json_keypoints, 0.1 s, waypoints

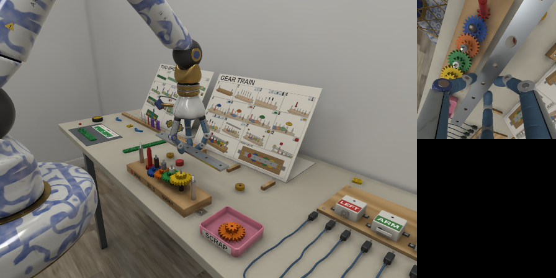R 495 -2 116, 1 0 -100, 100 -1 1, 32, tips 0 -28 147, 17 13 144, -18 14 144. Base. Camera 65 -557 415, 62 69 -37, 74 -67 1
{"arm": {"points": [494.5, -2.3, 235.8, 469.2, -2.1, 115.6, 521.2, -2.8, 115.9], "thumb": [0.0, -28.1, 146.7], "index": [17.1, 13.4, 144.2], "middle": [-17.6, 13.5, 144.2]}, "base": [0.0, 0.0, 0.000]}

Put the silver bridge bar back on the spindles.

{"arm": {"points": [446.2, 25.7, 229.9, 427.3, 25.8, 110.0, 464.3, 25.7, 109.9], "thumb": [0.0, -18.2, 142.8], "index": [13.0, 7.6, 141.9], "middle": [-14.2, 8.8, 142.3]}, "base": [0.2, -0.2, -0.001]}
